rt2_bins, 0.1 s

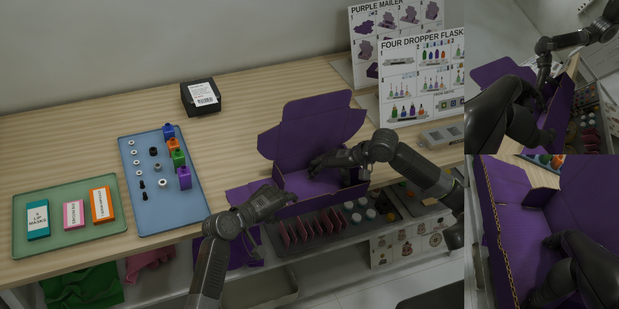R 606 -38 816, 0 1 -100, 70 72 1, 96, tips 15 -12 123, 21 106 124, 4 106 125, -12 106 121, -28 104 102. L 505 158 895, 23 -59 -78, -24 74 -63, 34, tips 15 -13 125, 15 -80 125, 6 -44 75, -10 -40 66, -21 -39 60. Base. Camera -89 526 1838, 64 -23 -73, -32 -95 2

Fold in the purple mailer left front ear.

0 127 128 124 128 128 128 0 128 128 128 128 128 128 128 128 128 128 128 128 128 128 128 129 124 121 128 128 128 164 128 128 128 128 128 128 128 128 128 128 128 128 128 128 128 128 128 128
